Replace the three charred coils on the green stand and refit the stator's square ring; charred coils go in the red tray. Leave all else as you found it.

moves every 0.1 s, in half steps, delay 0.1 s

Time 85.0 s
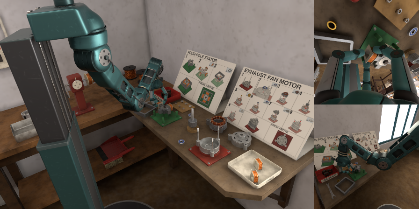C529 R490668555514597478552474418029t500485648i523514652m477514652e463633498

R501502496499500498500
R504502492
R505500490497498499500
R507498489t500499500i485491493m515491493
R510500484500500500500
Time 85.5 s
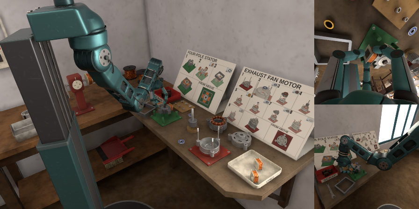C529 R490668553515596477552473419028t500486648i523514652m477514652e463633498

R511500482i486492494m514492494
R510500484i485491493m515491493
R507500489t500501500i484491493m516491493
hold
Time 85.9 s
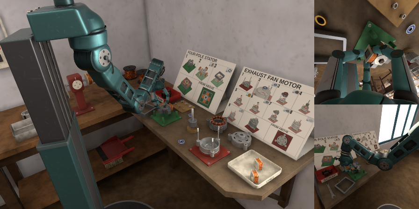C529 R492668550515596478552473419029t500485648i523514652m477514652e463634496

hold
R501498497t500499500
R501496497t500494502i491495496m509495496
R501494497t500485504i500500499m500500499
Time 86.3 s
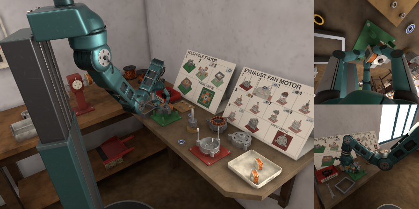C529 R493668550515596477552473419029t500485648i523514652m477513652e463634496

R501492497t500482505i505503501m494503501
R501482497t500487503i506503501m494504501
R503470495501500497500i505503501m494504501
R508452485512502490500i504502500m495503501
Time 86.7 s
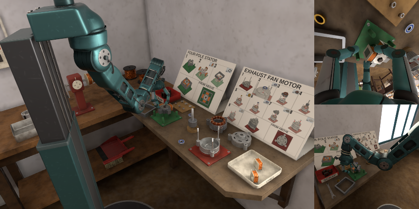C529 R493666550515596477552473419048t500467653i528516653m472516652e464634496

R514438472523506480500i501500500m498501500
R525434454533512471500m501500500
R535434437535516466500
R545440425528522468500
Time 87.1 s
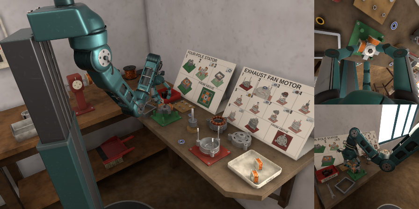C529 R496655545527596491545479413052t500466653i530517653m469518653e462637490

R552450419519528475500
R556462413517532480500
R561470407514536485500
R567476401510542491500
